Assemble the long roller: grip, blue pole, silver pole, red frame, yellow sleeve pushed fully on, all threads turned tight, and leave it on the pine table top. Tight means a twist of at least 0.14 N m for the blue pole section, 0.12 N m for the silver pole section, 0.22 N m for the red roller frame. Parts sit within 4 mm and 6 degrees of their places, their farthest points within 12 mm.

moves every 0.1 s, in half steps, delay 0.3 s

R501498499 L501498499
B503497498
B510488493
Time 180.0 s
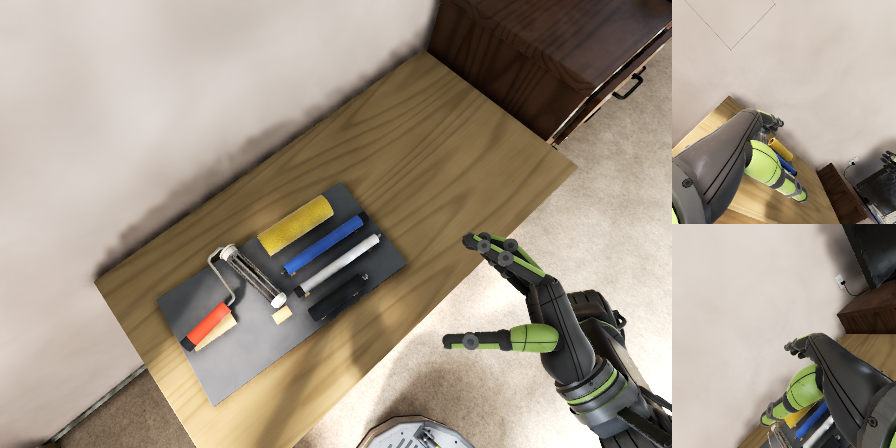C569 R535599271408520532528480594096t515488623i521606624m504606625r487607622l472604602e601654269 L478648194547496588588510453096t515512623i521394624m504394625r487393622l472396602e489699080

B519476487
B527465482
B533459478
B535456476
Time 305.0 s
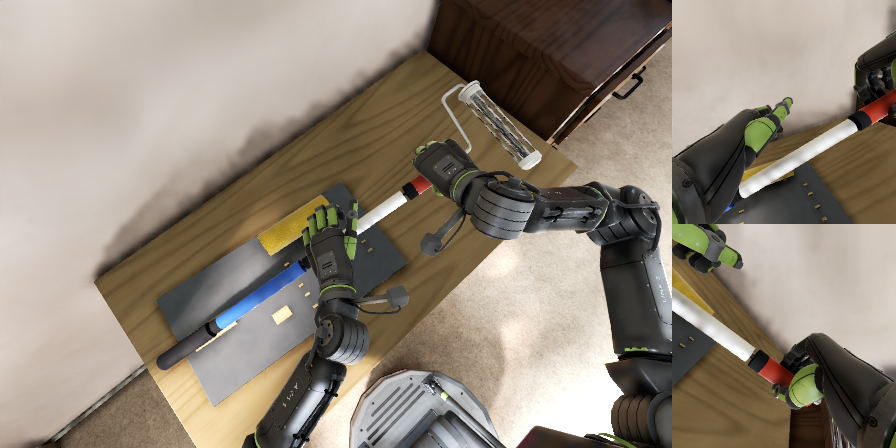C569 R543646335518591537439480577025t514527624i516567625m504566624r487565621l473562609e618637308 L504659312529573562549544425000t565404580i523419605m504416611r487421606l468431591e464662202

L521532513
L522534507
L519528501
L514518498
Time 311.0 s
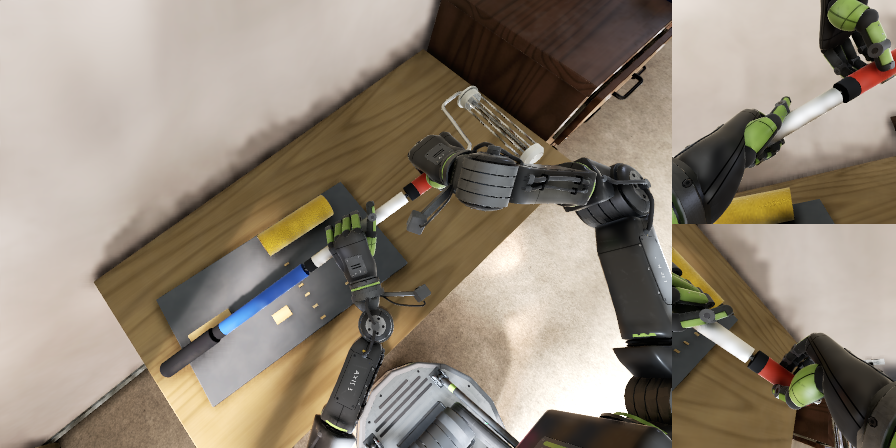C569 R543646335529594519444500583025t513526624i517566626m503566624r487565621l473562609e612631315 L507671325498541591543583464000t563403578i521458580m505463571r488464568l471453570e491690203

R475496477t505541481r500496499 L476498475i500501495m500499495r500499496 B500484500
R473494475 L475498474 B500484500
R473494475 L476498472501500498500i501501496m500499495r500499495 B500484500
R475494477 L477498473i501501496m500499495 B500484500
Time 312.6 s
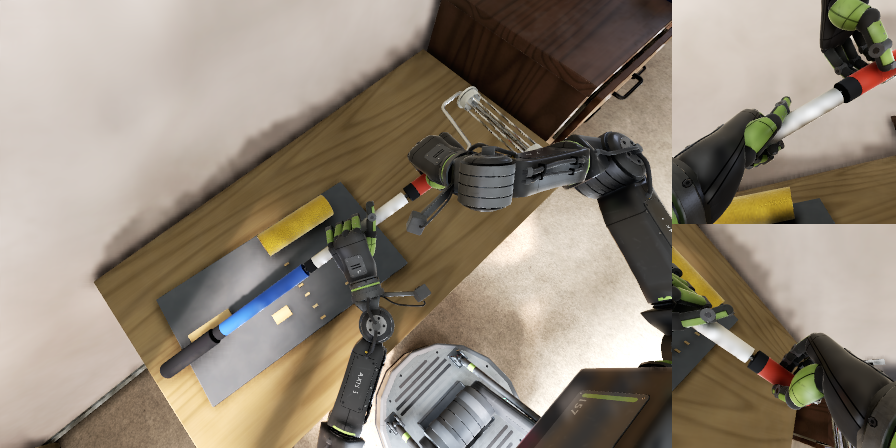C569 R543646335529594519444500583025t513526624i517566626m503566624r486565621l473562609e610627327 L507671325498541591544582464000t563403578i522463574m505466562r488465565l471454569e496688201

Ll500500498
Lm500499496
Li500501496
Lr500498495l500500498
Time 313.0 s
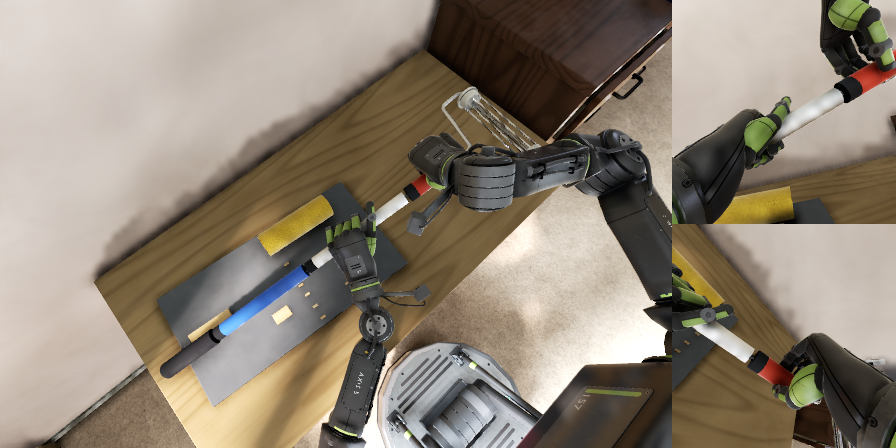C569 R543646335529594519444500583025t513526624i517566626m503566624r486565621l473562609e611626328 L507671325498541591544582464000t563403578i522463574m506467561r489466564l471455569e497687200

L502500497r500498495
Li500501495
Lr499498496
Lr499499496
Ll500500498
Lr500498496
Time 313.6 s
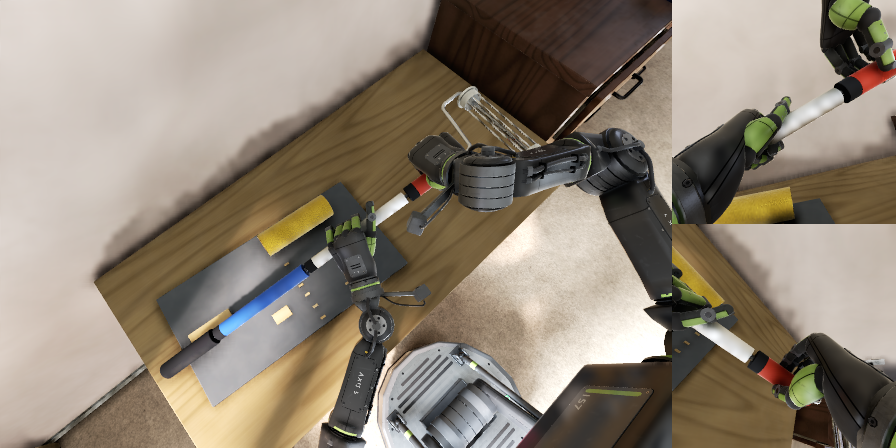C569 R543646335529594519444500583025t513526624i517566626m503566624r486565621l473562609e611625328 L507671325498541591544582464000t563403578i521464573m506467560r489467561l471455569e497687200

R500498497500500500500t504537485i503474490m500491496 L501498498500500500500r500498496
Rt502518495i502489497m500496498r500498500
Rt500499500i499500500m500501500r500501500 Lr500498496l500500498
R501496496t499498500i496502500m500503500r500503500l500503500
Rt499496499i498504499m500505500r500505500l500505500
Rt500488499i499512499m500513500r500512500l501514501 Li500500495r500498496l500500498
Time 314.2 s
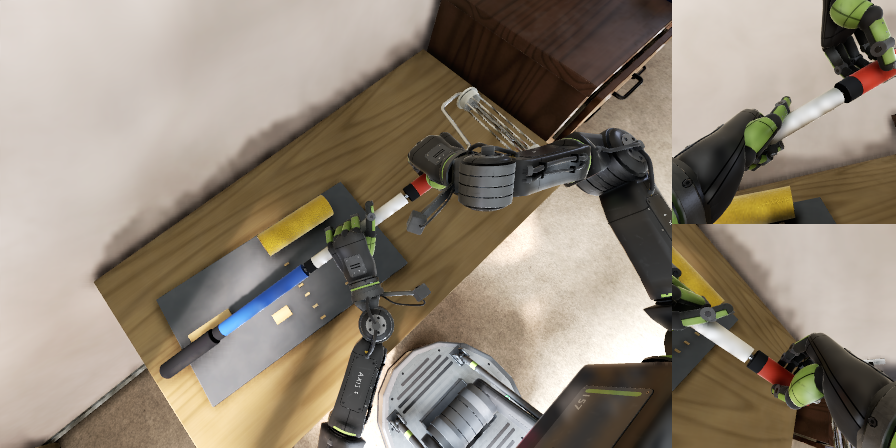C569 R543646335529594519444501583025t514526624i521566626m503566624r486565621l473562609e611626328 L507671325498542591544582463000t564403578i521464572m506467560r489468558l471455568e497687200

Rt501477499i501523500m501523501r501521501l499526499
Rt501471500i502530500m501526502r501525502l498527497 Li500500495
Rt501475498i503526498m501525500r501523500l500522494 Lr500498496l500500498
Rt501486498r501515499l500513495
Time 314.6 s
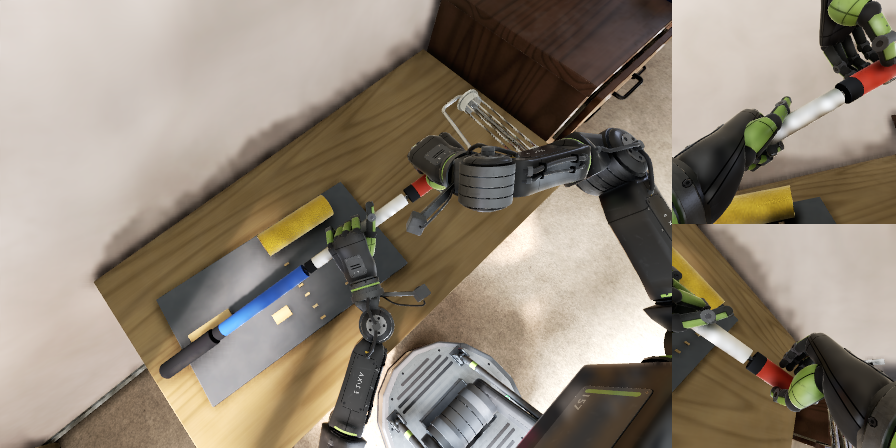C569 R543646335529594519444500583037t514520624i517572625m503573624r486571621l473569610e611625328 L507671325498541591544582464000t564403578i521465572m506467560r489468557l471456568e497688201

Rr500511499l500509495 Li500500495
Ri501501500 Lr499498496l500500498
Rm500501500
R501498498 Li500500495
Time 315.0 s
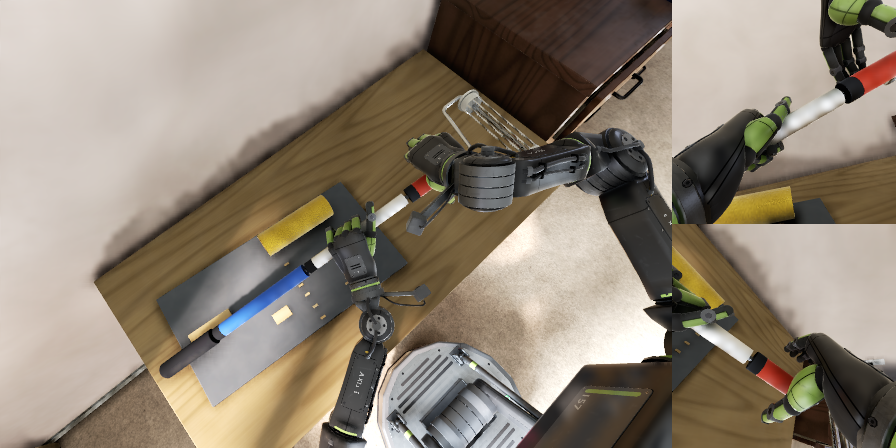C569 R543646335529594519444500583096t515489623i520604624m504604625r487600622l472600605e611625328 L507671325498541591544582464000t564403578i521465571m506467559r489469556l471456568e497688201

Lr500498496l500500498
hold
hold
Li500500495
hold
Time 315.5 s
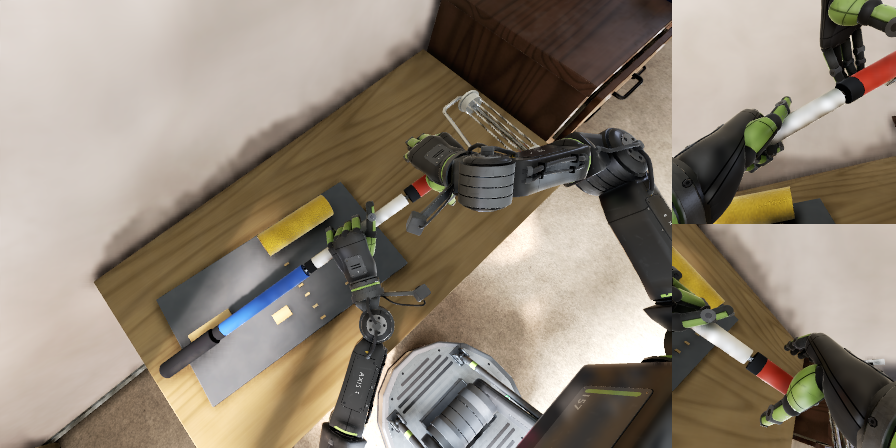C569 R543646335529594519444501583096t515487623i521606624m504606625r487607622l473601604e611626328 L507671325498541591544582464000t564403578i521465571m506468559r489469555l472457568e497688201

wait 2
R502486497499498504500e509488502
R502470497499496512500e518480503
R504452498497496520500e519486504
R506440499497494525500e525492506
R512442504494492528500e536496509
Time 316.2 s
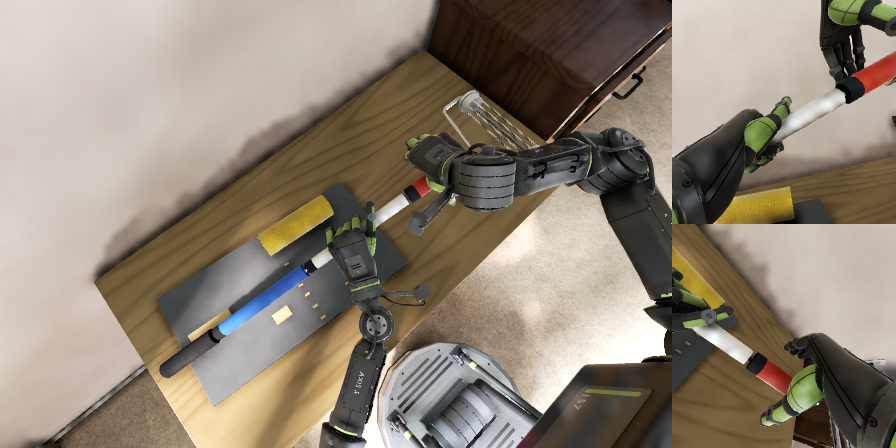C569 R543646335529594519444501583096t515487623i521606624m504606625r487607622l473601604e611624328 L507671325498541591544582464000t564403578i522465571m506468559r489469555l472457568e497688201

R518448513493490530500e551502512
R525452523495490531500
R530458530495492531500
R532462531495492531500
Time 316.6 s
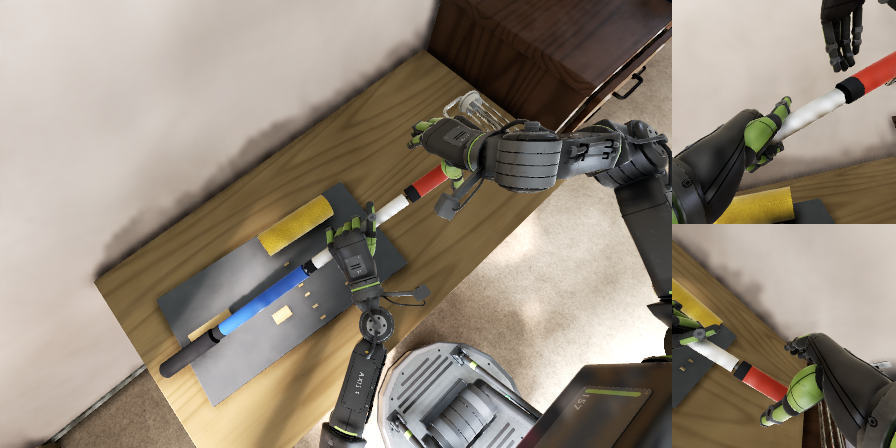C569 R543634335510598517440492580096t515487623i521606624m504606625r487607622l473602604e618622330 L507671325498541591544582464000t564403578i522465571m506468559r489469555l472457568e497688201

R530462530496490529500
R530462530496490529500
R530462530495492531500
R530464530495492531500
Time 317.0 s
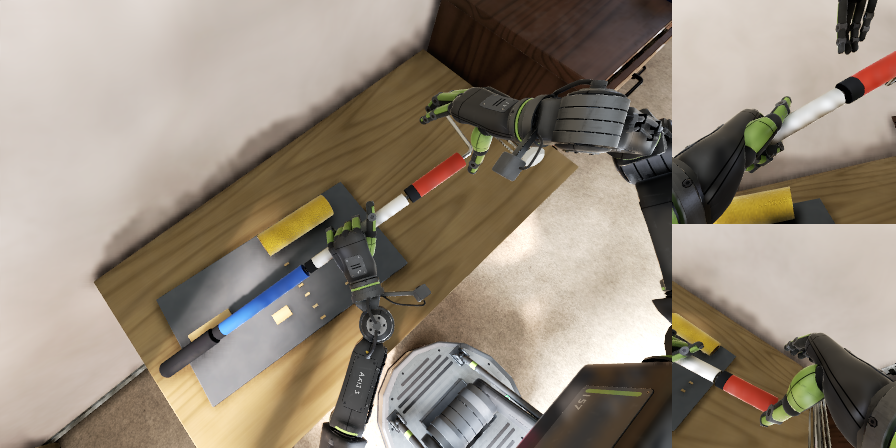C569 R548625341485598513438481576096t515487623i521606624m504606625r487607622l473602604e631625332 L507671325498541591544582464000t564403578i522465571m506468559r489469555l472457568e497688201

R529466528495490531500
R527474525495490531500
R525482521495492531500
R521490515495492531500
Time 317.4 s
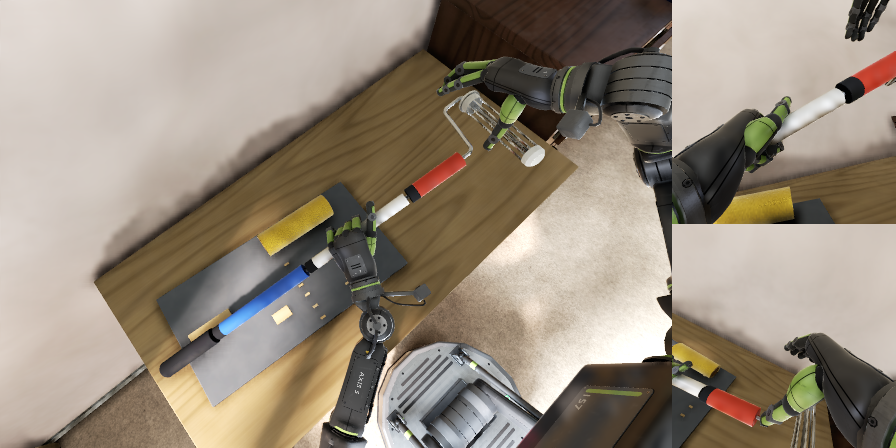C569 R554617348462592508439469573096t515487623i521606624m504606625r487607622l473602604e644630333 L507671325498541591544582464000t564403578i522465571m506468559r489469555l472457568e497688201

R518494513496492529500
R516496512496490529500 L499496494
R515498511495490531500
R514502508494492532500 L493500492497502500500
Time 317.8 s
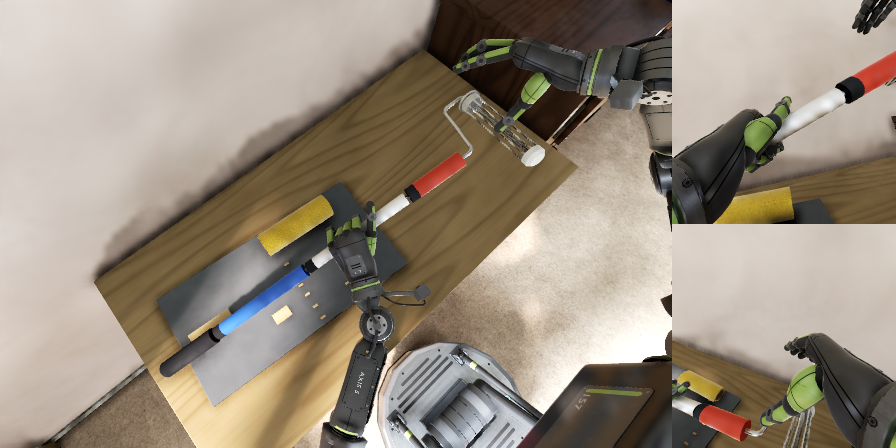C569 R558612353444583502442459570096t515487623i521606624m504606625r487607622l473602604e656637331 L507671325498541591544582464000t564403578i522465571m506468559r489469555l472457568e497688201

R512508504494492532500e543526479 L490506490494502501500
R509516502494494532500e545526476 L485510487493504500500
R507520500492494534500e541528475 L482510484490506500500
R507524498492494534500 L479512482488506499500
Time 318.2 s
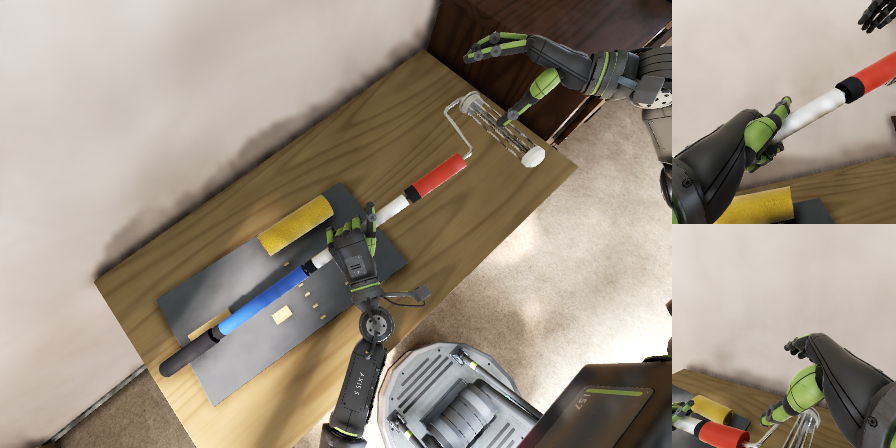C569 R561612356424565494449447568096t515487623i521606624m504606625r487607622l472602603e665644327 L507671325499541591544582464000t564403578i522465571m506468559r489469555l472457568e497688200

R505528496494494535500 L478516479487506501500
R502530494494494535500 L478518479487506501500
R502530494494494535500 L477516481487506501500
R498530493494494532500 L477518481486506499500
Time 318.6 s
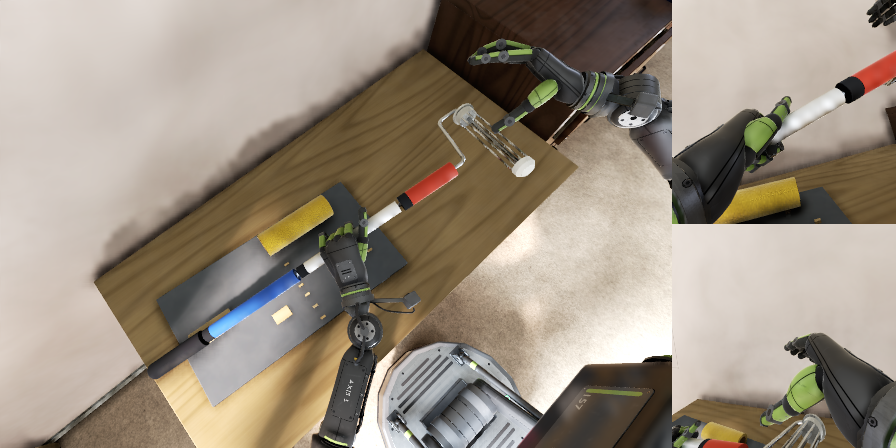C569 R562615357412546487458440568096t515487623i521606624m504606625r487607622l472602603e675650321 L504674323501545589543580458000t564403578i522465571m506468559r489469555l472457568e493684196

R494532491495496531500 L477518481487506501500
R485532484497498525500 L480514483489506502500
R473530475497500518500 L485512484489506502500
R477520478497500510500 L487504488
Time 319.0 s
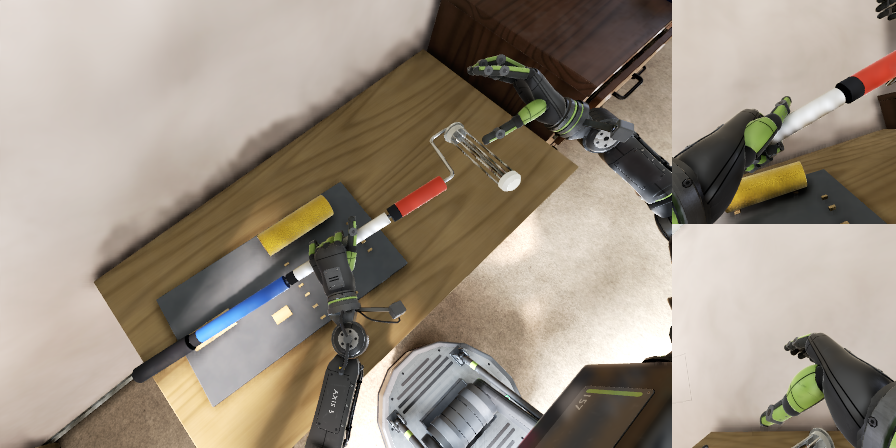C569 R562622356403518481474434570096t515487623i521606624m504606625r487607622l472603603e673665316 L498680318506554584541575448000t564403578i522466571m506468559r489469555l472457568e488679191

R488512486 L493504490494502501500
R498504493
L500496497
R502498497
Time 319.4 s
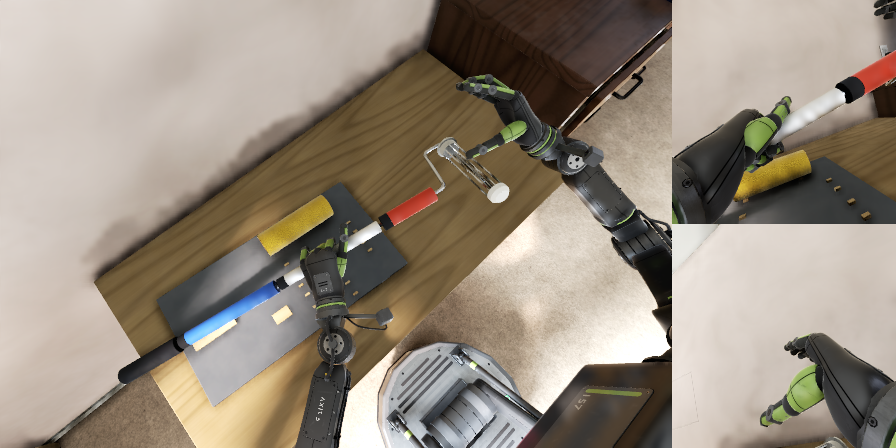C569 R558628353402504480483432572096t515487623i521606624m504606625r487607622l472603603e664682310 L495683315509559580539572443000t564403578i522466571m506468559r489469555l472457568e485675188

hold
hold
hold
hold
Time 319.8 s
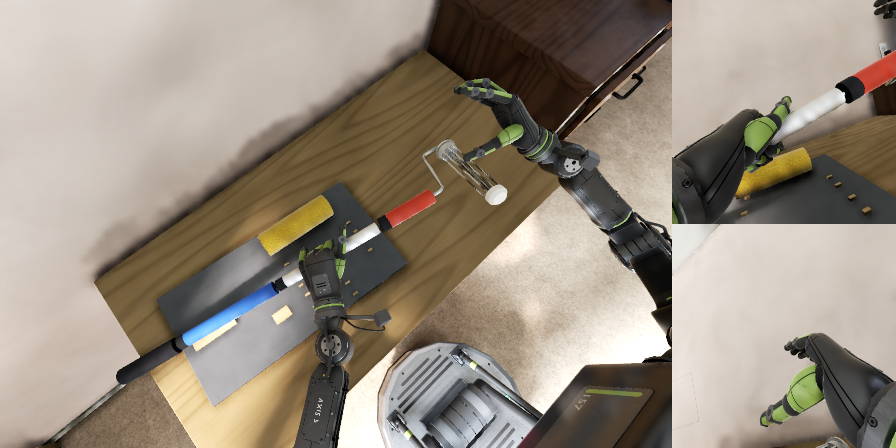C569 R558629352402503480483432572096t515487623i521606624m504606625r487607622l472603603e663683310 L494684315509560580539571442000t564403578i522466571m506468559r489469555l472457568e485674187

L501496498
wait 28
R500504507499500502500
R497512520
R492526538
R489542549
R496562542
